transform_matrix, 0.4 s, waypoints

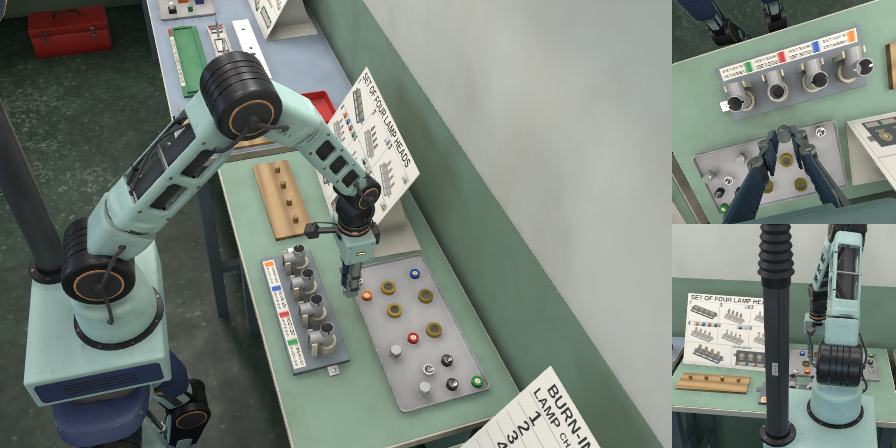R 474 80 118, 0 0 -100, -4 100 0, 22. Base. Camera 203 -698 1182, 20 65 -73, 97 -25 4
matrix: -0.999 -0.039 0.003 0.474 -0.039 0.999 -0.003 0.080 -0.003 -0.003 -1.000 0.118; gripper: 0.022
base: 0.000 0.000 0.000

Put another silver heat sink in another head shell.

matrix: -0.999 -0.040 -0.006 0.418 -0.040 0.999 -0.001 0.141 0.006 -0.001 -1.000 0.143; gripper: 0.013
